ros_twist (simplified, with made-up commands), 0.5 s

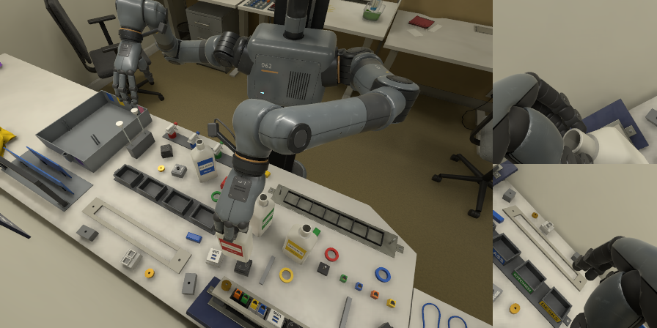R 332 -434 322, 0 0 -100, 100 0 0, 96, tips 17 -13 122, 29 106 123, 6 107 125, -18 107 121. L 688 -13 319, -1 0 -100, -100 8 1, 18, tips 16 -26 123, 25 -62 124, 6 -60 124, -14 -43 56. Base. Camera 883 72 794, -58 -17 -79, -27 96 0

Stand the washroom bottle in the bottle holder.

right_twist: {linear: {x: 0.000, y: 0.000, z: 0.000}, angular: {x: 0.00, y: 0.00, z: 0.00}}
right_gripper: {position: 0.096}
right_thumb: {thumb_x: 0.000, thumb_y: 0.000, thumb_z: 0.000}
right_index: {index_x: 0.000, index_y: 0.000, index_z: 0.000}
right_middle: {middle_x: 0.000, middle_y: 0.000, middle_z: 0.000}
right_ring: {ring_x: 0.000, ring_y: 0.000, ring_z: 0.000}
left_twist: {linear: {x: -0.102, y: -0.189, z: -0.071}, angular: {x: -0.01, y: 0.00, z: -0.23}}
left_gripper: {position: 0.003}
left_thumb: {thumb_x: 0.000, thumb_y: 0.000, thumb_z: 0.000}
left_index: {index_x: 0.000, index_y: 0.000, index_z: 0.000}
left_middle: {middle_x: 0.000, middle_y: 0.000, middle_z: 0.000}
left_ring: {ring_x: 0.000, ring_y: 0.000, ring_z: 0.000}
cmd_vel: {linear: {x: 0.000, y: 0.000}, angular: {z: 0.000}}
